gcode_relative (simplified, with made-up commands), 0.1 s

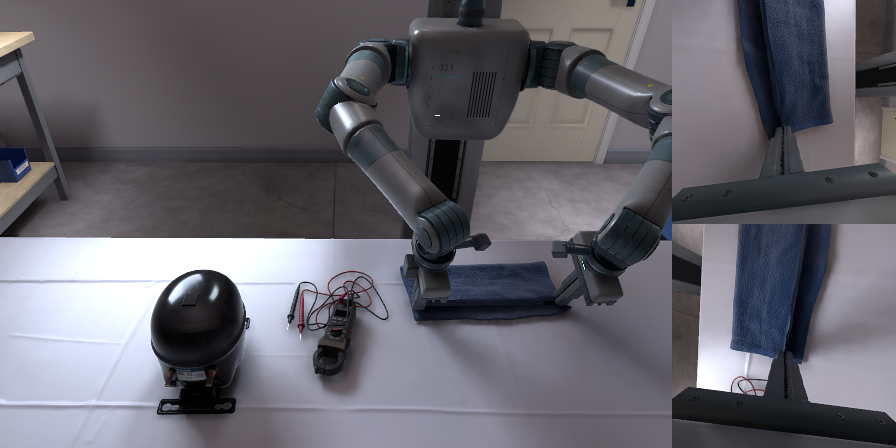R 690 -135 29, -34 -4 -94, 93 11 -34, 3. L 655 159 28, -43 -6 -90, -89 -11 44, 3. Camera 1460 -239 733, -83 -7 -56, -8 100 0

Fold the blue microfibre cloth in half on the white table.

T1 G91 G1 X0.2 Y0.2 Z2.0 A0.0 B0.0 C0.0 S18.5
T2 G91 G1 X0.5 Y-0.2 Z2.0 A0.5 B-0.1 C0.0 S18.5
